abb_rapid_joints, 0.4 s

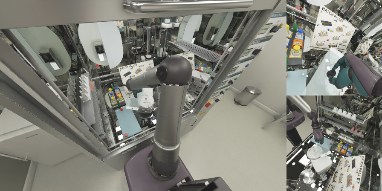R joints 26 27 30 107 112 -36 -93, 569 -68 196, 0 0 -100, 80 -59 0, 10, tips 15 28 124, 15 63 126, 7 44 65, -10 41 59, -22 41 53. Torso joints 747. Base. Camera 15 120 784, 63 -29 -72, -42 -91 0
MoveAbsJ [26.4,27.0,30.5,106.8,111.7,-35.8,-92.7], vmax, fine, tool0;
g_MoveTo 10.4;
Set_thumb [15.2,28.0,124.2];
Set_index [15.2,62.7,125.5];
Set_middle [6.8,44.1,65.1];
Set_ring [-9.6,41.3,58.7];
Set_little [-21.5,41.2,52.8];
Set_torso [747.3];
Set_base [0.0,0.0,0.0];

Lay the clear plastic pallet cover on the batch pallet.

MoveAbsJ [22.0,40.3,36.8,89.3,112.3,-36.3,-110.9], vmax, fine, tool0;
g_MoveTo 0.0;
Set_thumb [15.4,34.8,122.7];
Set_index [16.0,55.5,123.7];
Set_middle [6.7,44.1,64.9];
Set_ring [-9.7,41.1,58.9];
Set_little [-21.1,40.8,52.9];
Set_base [-0.1,-0.2,0.0];
